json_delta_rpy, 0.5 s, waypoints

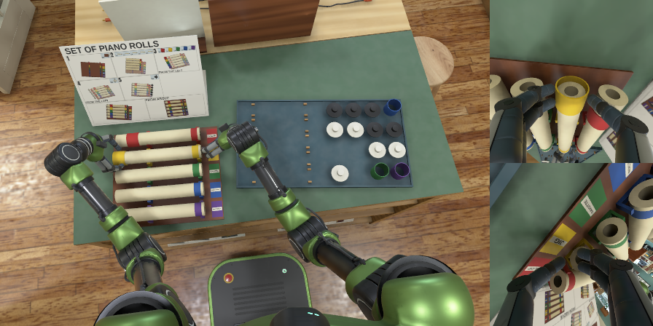R 583 122 44, 2 67 -75, -71 53 46, 17, tips 0 -18 145, 12 17 147, -12 16 147. L 587 433 51, -1 -33 -94, 100 -3 0, 47, tips 0 32 145, 12 -32 147, -12 -31 147. Base. Camera 159 47 1194, 30 -3 -95, -12 -99 0

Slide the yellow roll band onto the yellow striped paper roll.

{"right": {"position": {"x": 0.0, "y": 0.1, "z": 0.0}, "thumb": {"thumb_x": 0.0, "thumb_y": 0.4, "thumb_z": 0.6}, "index": {"index_x": 0.0, "index_y": -0.1, "index_z": 0.0}, "middle": {"middle_x": 0.0, "middle_y": 0.4, "middle_z": 0.1}}, "left": {"position": {"x": 0.5, "y": -5.7, "z": 1.8}, "rotation": {"roll": 13.1, "pitch": -0.7, "yaw": 0.0}, "grip": 0.31, "thumb": {"thumb_x": 0.0, "thumb_y": -6.1, "thumb_z": -1.0}, "index": {"index_x": 0.0, "index_y": 4.4, "index_z": -1.0}, "middle": {"middle_x": 0.0, "middle_y": 4.7, "middle_z": -1.0}}, "base": {"forward": 0.0, "left": -0.1, "turn_left": 0.0}}
